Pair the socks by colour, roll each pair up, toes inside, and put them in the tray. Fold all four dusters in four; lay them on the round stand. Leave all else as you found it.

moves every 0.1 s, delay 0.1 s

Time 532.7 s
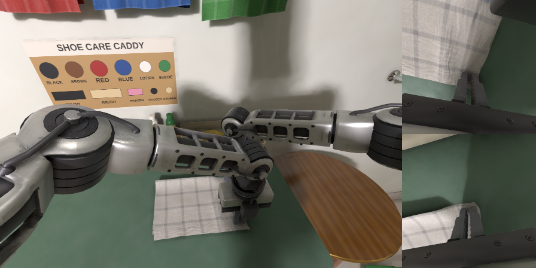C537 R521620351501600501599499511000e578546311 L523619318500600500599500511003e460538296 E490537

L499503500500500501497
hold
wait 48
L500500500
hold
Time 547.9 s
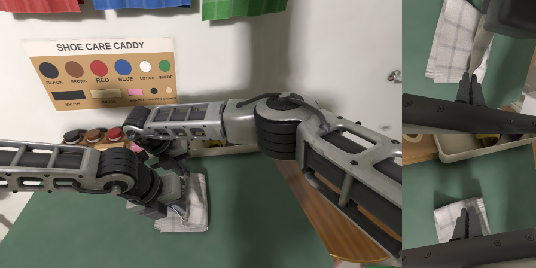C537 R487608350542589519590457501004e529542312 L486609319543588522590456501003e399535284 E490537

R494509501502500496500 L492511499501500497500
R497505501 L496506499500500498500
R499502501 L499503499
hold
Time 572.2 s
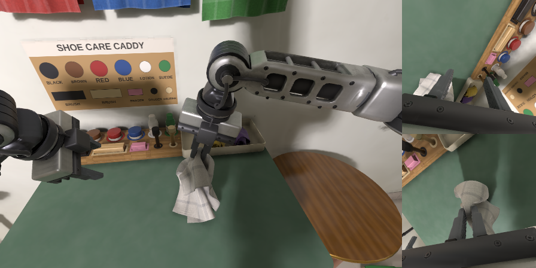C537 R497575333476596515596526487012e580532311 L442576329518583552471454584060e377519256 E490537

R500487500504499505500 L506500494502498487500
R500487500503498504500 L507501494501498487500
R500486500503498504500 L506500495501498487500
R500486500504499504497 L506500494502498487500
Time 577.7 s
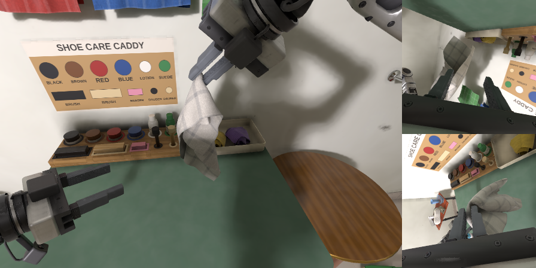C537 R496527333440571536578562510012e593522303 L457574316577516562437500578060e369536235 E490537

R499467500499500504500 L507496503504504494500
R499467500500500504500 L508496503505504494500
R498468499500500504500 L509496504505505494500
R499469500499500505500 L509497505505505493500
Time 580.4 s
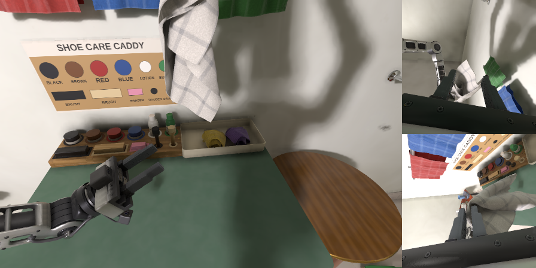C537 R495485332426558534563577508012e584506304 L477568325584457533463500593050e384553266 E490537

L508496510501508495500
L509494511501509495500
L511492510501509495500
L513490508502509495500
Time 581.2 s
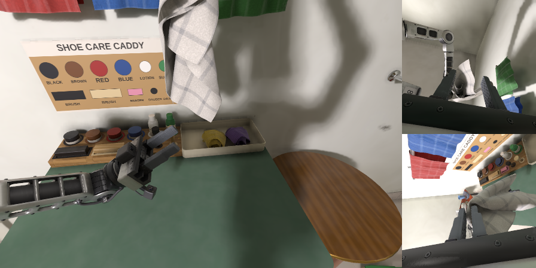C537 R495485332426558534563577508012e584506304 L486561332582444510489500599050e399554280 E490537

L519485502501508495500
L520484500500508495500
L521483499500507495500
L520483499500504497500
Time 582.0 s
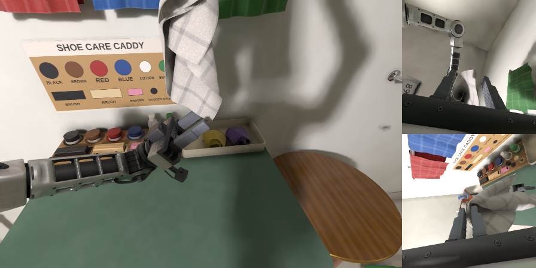C537 R495485332426558534563577508012e584506304 L502548332576436497504499600050e412553289 E490537

hold
L500500500
hold
L500501500500500500493
hold
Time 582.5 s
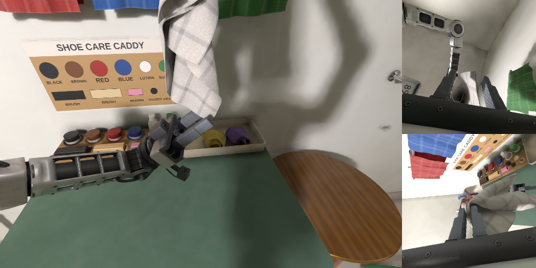C537 R495485332426558534563577508012e584506304 L503547332576436497504499600050e413553289 E490537

L500500500500500500493
hold
L500500500500500500493
hold
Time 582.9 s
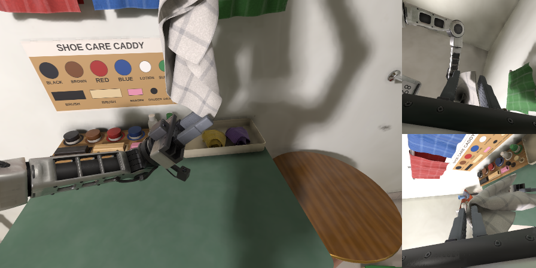C537 R495485332426558534563577508012e584506304 L503547332576436497504499600029e413553289 E490537

L500500500500500500493
hold
L500500500500500500493
hold
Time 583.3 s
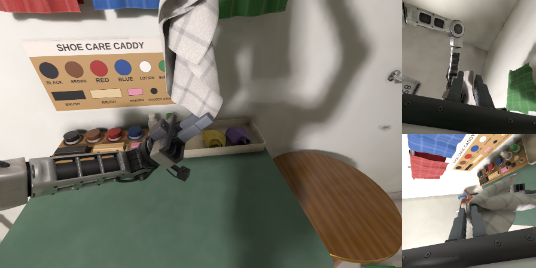C537 R495485332426558534563577508012e584506304 L503547332576436497504499600015e413553289 E490537

L500500500500500500494
hold
L500500500500500500497
hold
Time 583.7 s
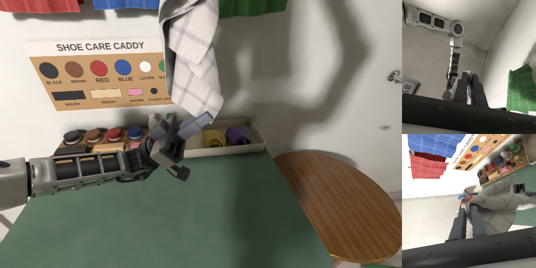C537 R495485332426558534563577508012e584506304 L503547332576436497504499600002e413553289 E490537

L500500500500500500497
hold
hold
L500500500500500500504
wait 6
R503501501 L498499500500498502500
R507502501 L495499499500496505500
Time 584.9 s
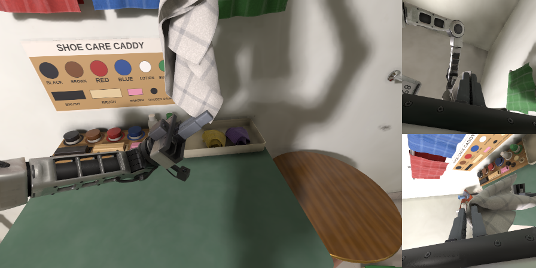C537 R495485332426558534563577508012e584506304 L503547332576436497504499600002e413553289 E490537

R510503501500500499500 L492498499501494508500
R512504501 L491497499501493509500
R514506502 L489496499501492510500
R515507503 L489496499501492511500
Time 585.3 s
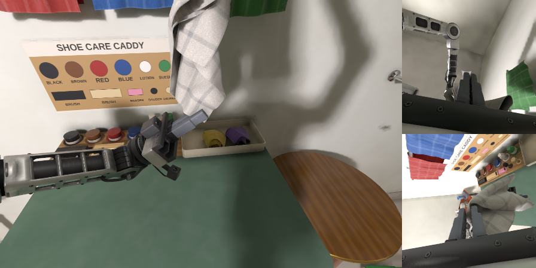C537 R499487333426558534564576508012e586508303 L500546332583444503496499600002e405549286 E490537

R515507502500500499500 L488496498502492512500
R515508502 L488496498502491512500
R515509502 L488495498501491511500e479479485
R515509502500500499500e514507493 L489494499501492511500e481478486
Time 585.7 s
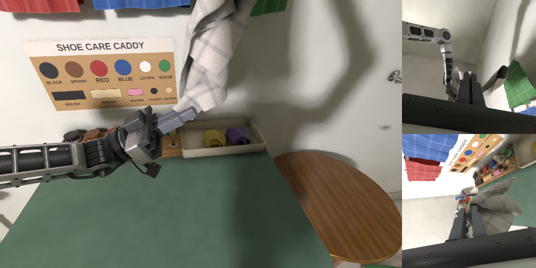C537 R506490334427559534565576508012e593513301 L494544331591460515482494598002e392538279 E490537

R516510502 L489493499502493512500e483481484
R515511502 L488493498502493512500e483482482
R515513502500500499500 L488494498502492512500e486482483
R514513502 L489493499502492512500e485481481
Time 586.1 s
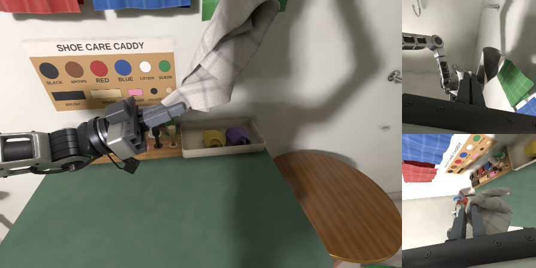C537 R513495335427560534565575508012e599516298 L489541331594476524472487595002e385530271 E490537

R513513502 L489492499502492512500
R513512501 L489492499502493512500
R512513501500500499500 L490494499502493512500
R511513502 L490492500502493513500
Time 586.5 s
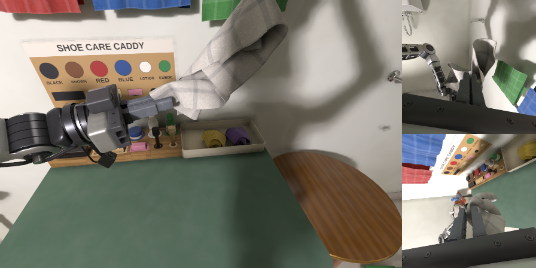C537 R518500335428560534566575508012e603520295 L485539330594490534465480591002e381525266 E490537

R510514501 L490492500502493513500
R510515501500500499500 L491492499502493512500
R509515501 L492492499502493512500
R507514501 L492492500502493513500
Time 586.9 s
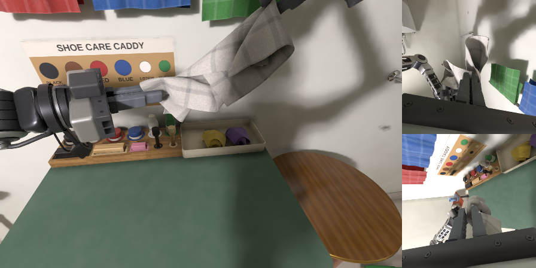C537 R522506336428561534567574508012e607523292 L481535330590506543460470587002e379515259 E490537

R505513501 L492492500502493513500
R504514501500500499500 L493491500502494513500
R503514501 L493491500502494513500
R503514501 L494491500502493513500
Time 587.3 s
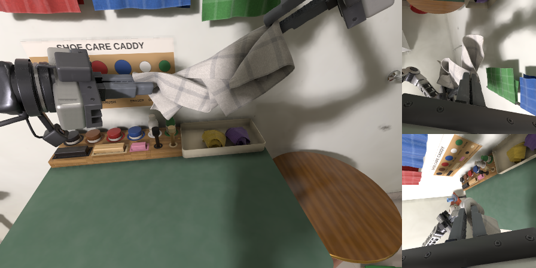C537 R525513336429562534567573508012e610527288 L477531330581523553459458581002e383498251 E490537

R503513501 L494491500503493512500
R502513501500500499500 L494491500503494512500
R501513501 L495491501502494513500
R501513501 L496491501502494513500
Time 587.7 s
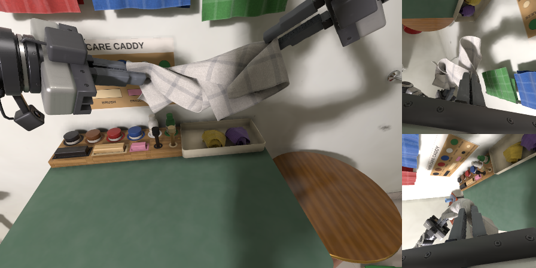C537 R526518337429562534568573508012e612529286 L474528330572534561460448576002e388487246 E490537

R501510500 L498494501502495510500
R499507500 L499496501502496507500
R499505500 L499497501
R499505500 L500498500500499501500
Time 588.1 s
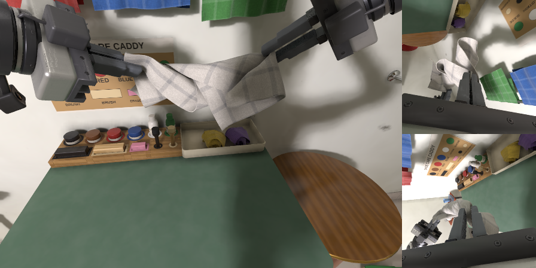C537 R526523337429562534568573508012e613530285 L473525330561542567463440571002e399475240 E490537

R500504500
R500502500500500499500
hold
hold
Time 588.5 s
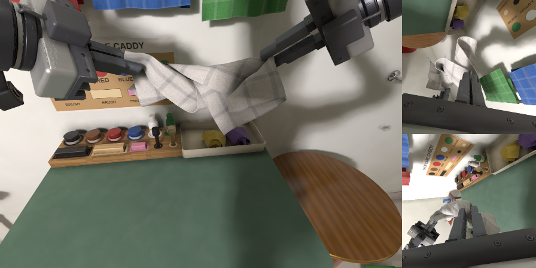C537 R526524337430563534569572508012e613531284 L473524330560543568462440571002e400474240 E490537

hold
hold
hold
hold
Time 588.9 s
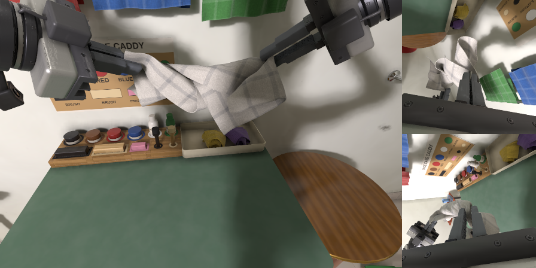C537 R526524337430563534569572508012e613531284 L473524330560542568462440571002e400474240 E490537

R500502500 L500498503502499501500
R500504501 L500496506503497503500
R499507501 L500493508504496505500
R499508500 L500490510505495506500
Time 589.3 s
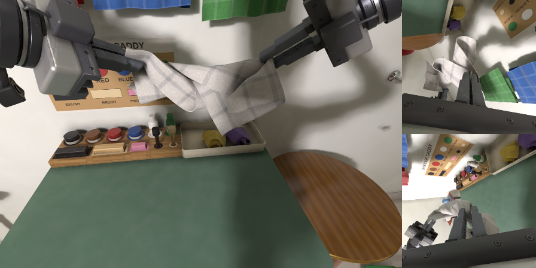C537 R526526337430563534569572508012e614531284 L473523333556542572463436567002e402472240 E490537

R499509500 L499489510506494506500
R498510501 L499489510507493506500
R497510501 L499490509506493507500e509495501
R497510500 L499491507505493508500e512493500
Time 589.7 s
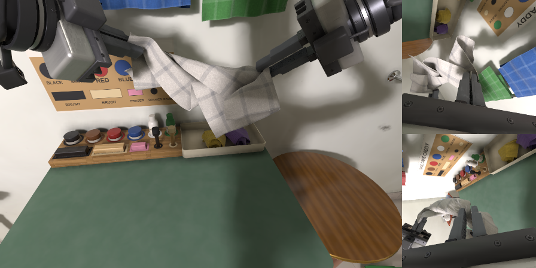C537 R525530337430563534569572508012e614532283 L473519336546540579463428558002e405470240 E490537

R497511500 L499491506504493508500e515492498
R496511500 L498492505504493508500e515492498
R494511500 L498492504503493509500e514493498
R493511500 L498492503503493509500e512494499
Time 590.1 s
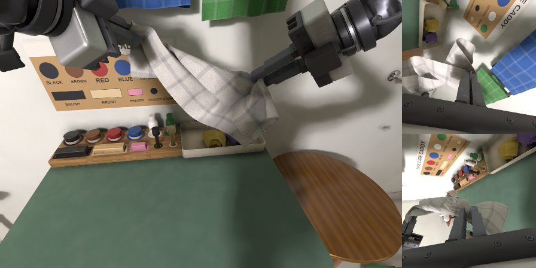C537 R523534337430563534569572508012e614533283 L472515339532540586467420550002e411467240 E490537

R493511500 L498494501502494509500e512494499
R493511500 L498496499501494509500e512495498
R493511500 L499496497500494510500e511496499
R493510500 L499496497500494510500e508497500
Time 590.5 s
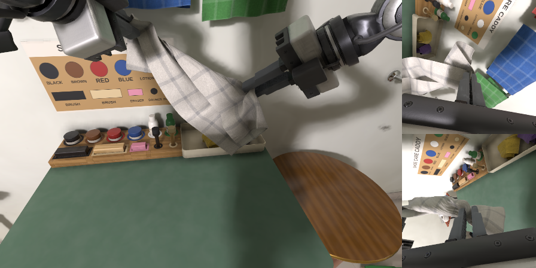C537 R520539338430563534569572508012e614535283 L471513339518542589474415545002e417464239 E490537

R493509500 L499497496499495509500e507498502
R492509500 L499499495498495509500e505499504
R492508500 L499500494498495510500e503500505
R492508500 L499501493497495510500e503501506
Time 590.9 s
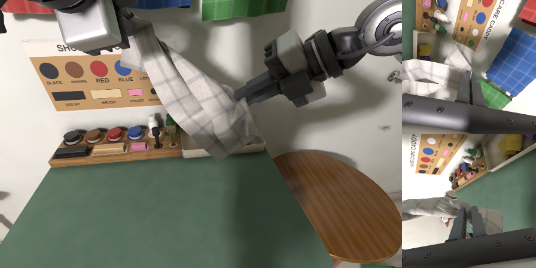C537 R516544338430563534569572508012e613536285 L471512337503545589484412545002e420464240 E490537

R492507499 L499500492497496510500e501501506
R493506499 L499500491497496509500e500501506
R494504500 L499500492497497507500e500501505
R496503500 L500500494498498505500e501501503
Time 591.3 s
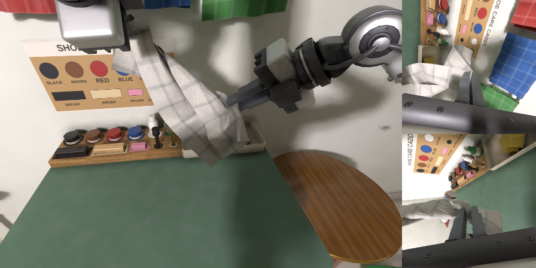C537 R513546337430563534569572508012e612537286 L471512333493549587492413548002e421464242 E490537

R498501500 L500500497e501500502
Le500500501
hold
hold
hold
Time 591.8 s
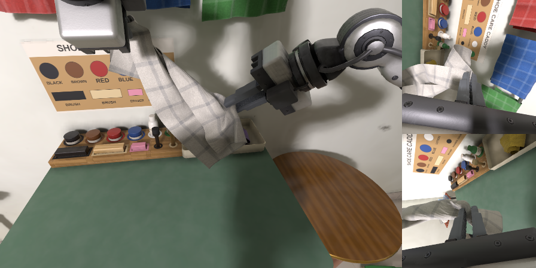C537 R513547337430563534569572508012e611537287 L471512332490549586494413549002e421464243 E490537

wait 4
R500500500501500500540
R500500500501500500540
R500500500500500500540
R500500500500500500518
hold
